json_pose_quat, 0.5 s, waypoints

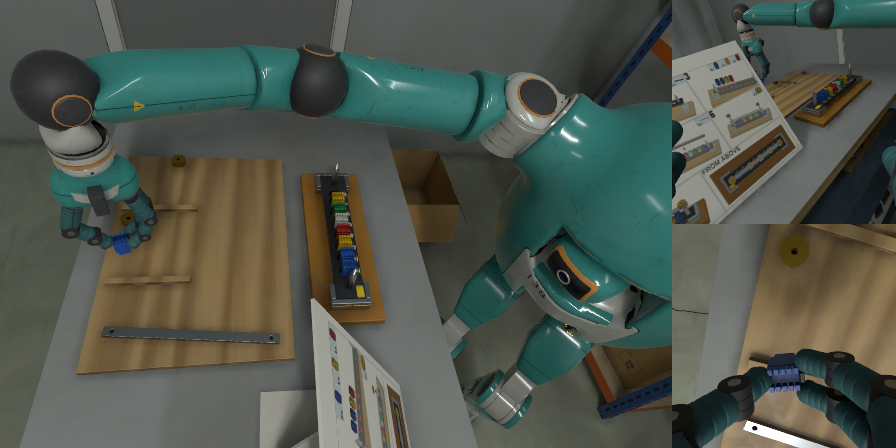R 623 -502 937, 1 -2 -100, -94 34 -1, 15, tips 0 -16 145, 12 15 146, -12 16 146. L 420 159 1069, 15 -97 -20, -96 -9 -28, 126, tips 0 75 145, 12 -74 147, -12 -74 147. Base. Camera 709 -100 1439, -52 -35 -78, -69 70 15
{"right": {"position": [0.623, -0.502, 0.937], "rotation": [0.002, 0.575, -0.818, 0.008], "gripper": 0.015, "thumb": [0.000, -0.016, 0.145], "index": [0.012, 0.015, 0.146], "middle": [-0.012, 0.016, 0.146]}, "left": {"position": [0.420, 0.159, 1.069], "rotation": [0.341, 0.509, -0.584, 0.533], "gripper": 0.126, "thumb": [0.000, 0.075, 0.145], "index": [0.012, -0.074, 0.147], "middle": [-0.012, -0.074, 0.147]}, "base": [0.000, 0.000, 0.000]}

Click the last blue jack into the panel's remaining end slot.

{"right": {"position": [0.535, -0.474, 0.963], "rotation": [0.009, 0.831, -0.556, 0.000], "gripper": 0.000, "thumb": [0.000, -0.006, 0.140], "index": [0.012, 0.006, 0.143], "middle": [-0.012, 0.009, 0.143]}, "left": {"position": [0.419, 0.159, 1.069]}}
